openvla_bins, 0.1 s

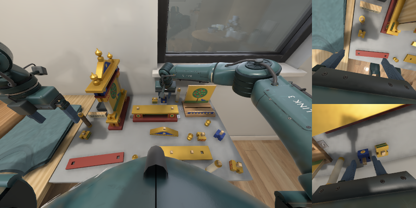R 53 -49 660, 1 49 87, -100 -3 3, 47. L -330 51 351, 0 70 72, 100 0 0, 110. Base. Head 0 46. Camera 492, 0 -70 -72

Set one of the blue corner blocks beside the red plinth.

128 131 135 128 128 128 109 128 128 128 128 128 128 255 128 128 128 128 128
